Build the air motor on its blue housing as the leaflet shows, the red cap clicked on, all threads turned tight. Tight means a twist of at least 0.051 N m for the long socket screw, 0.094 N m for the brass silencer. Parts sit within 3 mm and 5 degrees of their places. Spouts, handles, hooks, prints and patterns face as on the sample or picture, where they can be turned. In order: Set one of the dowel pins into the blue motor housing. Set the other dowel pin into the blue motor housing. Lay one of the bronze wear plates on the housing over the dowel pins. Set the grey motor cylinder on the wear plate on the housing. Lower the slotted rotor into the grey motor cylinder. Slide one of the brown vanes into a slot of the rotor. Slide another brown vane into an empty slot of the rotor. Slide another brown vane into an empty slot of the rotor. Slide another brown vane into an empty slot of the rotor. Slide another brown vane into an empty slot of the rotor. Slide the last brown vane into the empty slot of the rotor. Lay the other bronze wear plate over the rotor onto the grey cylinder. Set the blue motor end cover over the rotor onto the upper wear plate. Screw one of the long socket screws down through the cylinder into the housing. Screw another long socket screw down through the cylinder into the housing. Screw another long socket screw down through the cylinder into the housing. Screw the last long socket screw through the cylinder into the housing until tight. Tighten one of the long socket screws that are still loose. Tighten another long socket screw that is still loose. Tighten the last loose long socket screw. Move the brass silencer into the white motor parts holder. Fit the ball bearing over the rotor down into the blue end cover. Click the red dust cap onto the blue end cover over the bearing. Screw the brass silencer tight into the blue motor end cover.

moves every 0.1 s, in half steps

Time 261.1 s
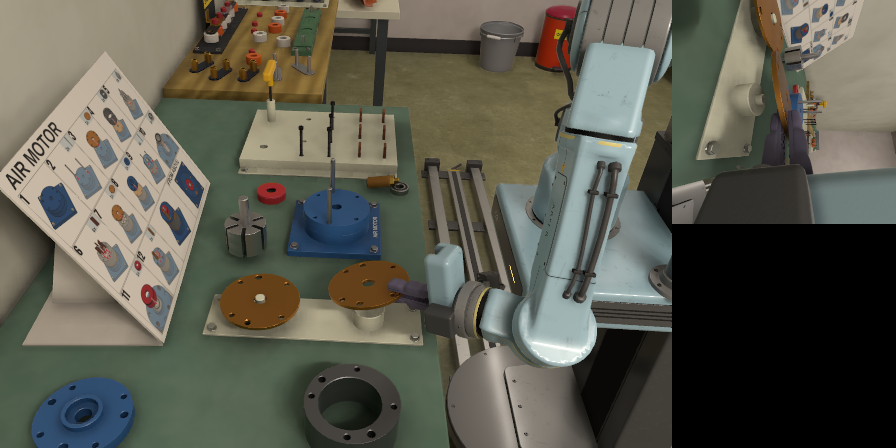C536 R522631395419523554481403513004e577547404

R486452578506498511500
R482458588506500511500
R481458589506500511500
R482456591506500511500
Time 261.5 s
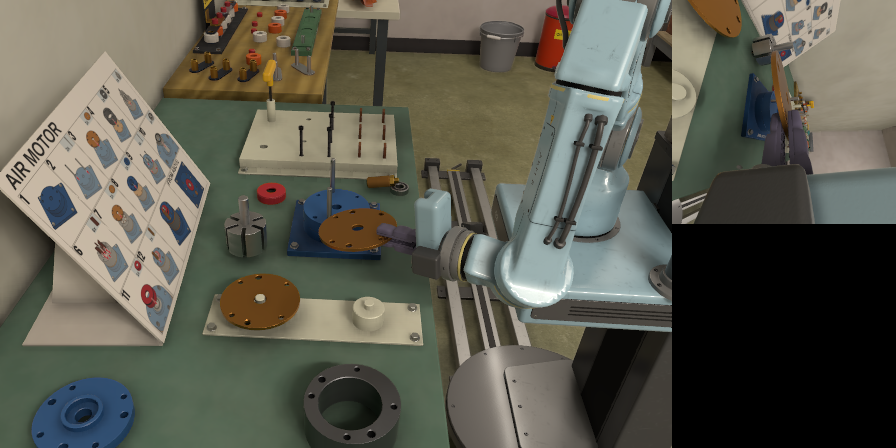C536 R518621413417515554488401509004e577538413

R485456590508500509500
R484458589508500509500
R484460586506498511500
R485470582505498510500
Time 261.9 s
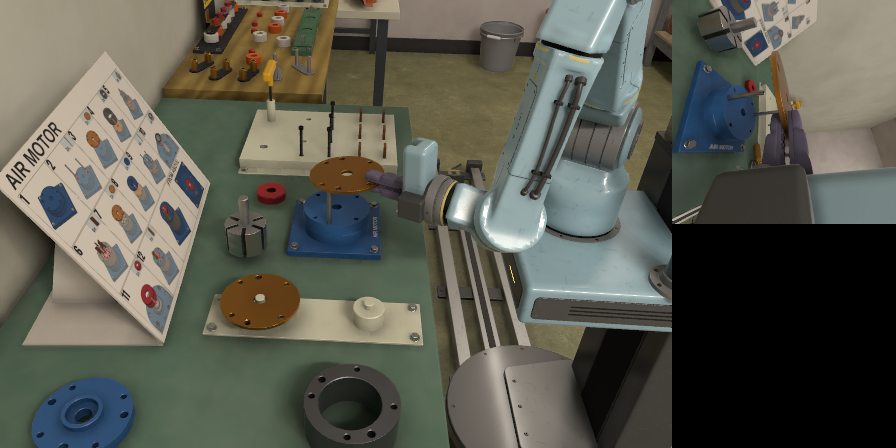C536 R514612433416506554495400504004e577531422

R487486570506500508500
R490508552505500507500
R494530537503500505500
R497538521
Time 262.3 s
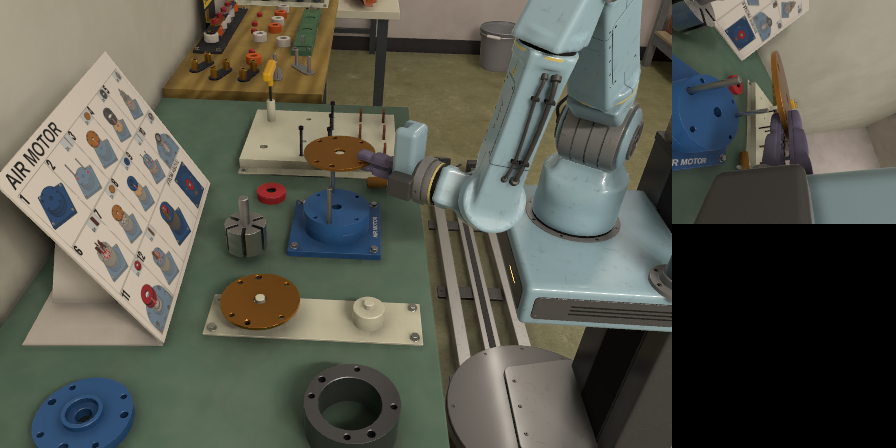C536 R511613445416501553499400501004e572533423

R498538509
R499528502
R500520500
hold
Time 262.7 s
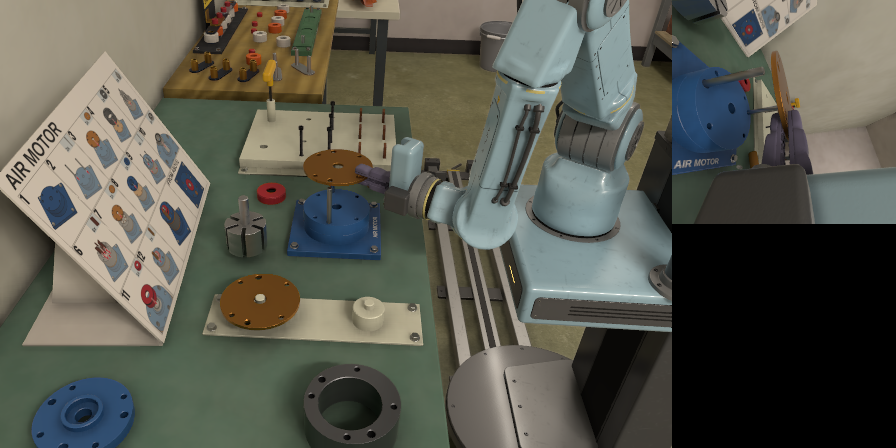C536 R511620446416501554500400501004e567539419

hold
hold
hold
hold
R500506500502500504500
